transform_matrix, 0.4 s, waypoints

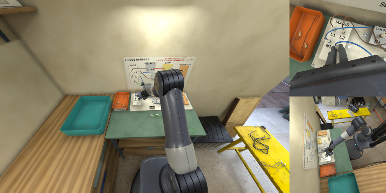R 658 197 81, 47 35 -81, 60 -80 0, 11. Base. Head 0 45. Camera 23 153 728, 71 0 -71, 0 -100 0
matrix: 0.651 0.599 0.466 0.658 0.484 -0.800 0.354 0.197 0.585 -0.005 -0.811 0.081; gripper: 0.011
base: 0.000 0.000 0.000
head: 0.000 0.786

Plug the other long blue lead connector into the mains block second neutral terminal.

matrix: 0.639 0.610 0.468 0.669 0.490 -0.792 0.364 0.203 0.593 -0.003 -0.805 0.069; gripper: 0.000
head: -0.003 0.786
